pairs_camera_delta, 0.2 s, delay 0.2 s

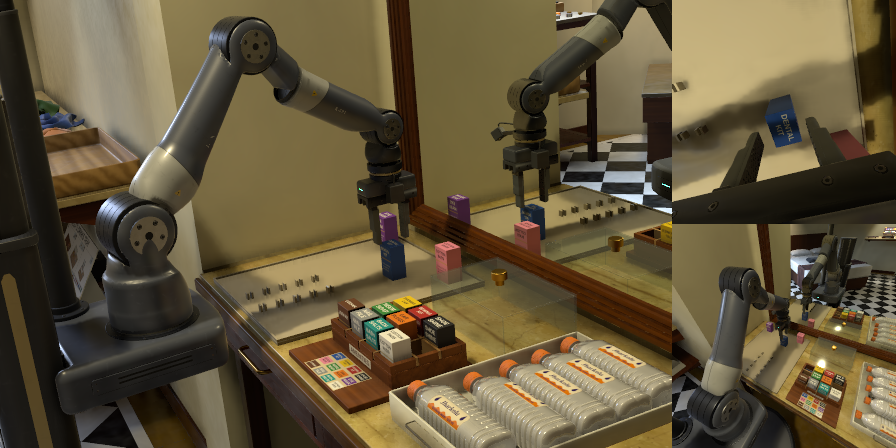R 111 21 1849, 11 95 31, 90 -22 37, 52. Base. Camera 700, -10 -95 -31

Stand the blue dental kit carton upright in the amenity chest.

position x=+3 y=+25 z=+8 rotation rx=+0.0 ry=+0.4 rz=+0.2 grip=-24 | base forward=+0 left=+0 turn_left=+0.0
